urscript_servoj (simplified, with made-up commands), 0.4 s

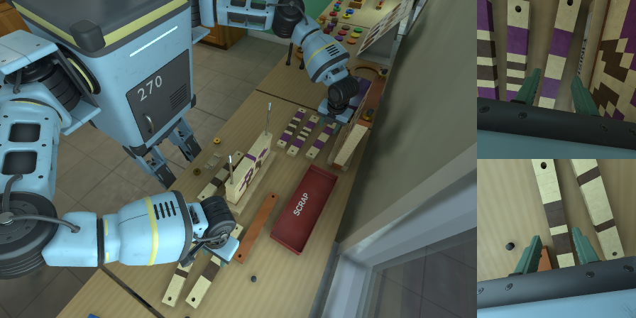R joints 102 44 -117 97 79 -72 -33, 463 -304 81, 0 -20 -98, -100 1 0, 48. L joints 99 31 -117 61 91 -69 -64, 583 335 84, 2 20 -98, 99 -11 -1, 48. Torso joints 500. Base. Camera 600 -377 733, -31 49 -81, 86 51 -2
right: servoj([1.7756, 0.7652, -2.0496, 1.6854, 1.3853, -1.2624, -0.5819])
right: rq_move(143)
left: servoj([1.7323, 0.5371, -2.0400, 1.0645, 1.5920, -1.2098, -1.1203])
left: rq_move(143)
set_torso([0.500])
set_base([0.000, 0.000, 0.0000])

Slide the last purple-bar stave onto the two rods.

right: servoj([1.7742, 0.7641, -2.0498, 1.6834, 1.3860, -1.2619, -0.5826])
left: servoj([1.7101, 0.5286, -2.0369, 1.0419, 1.5852, -1.1950, -1.1199])
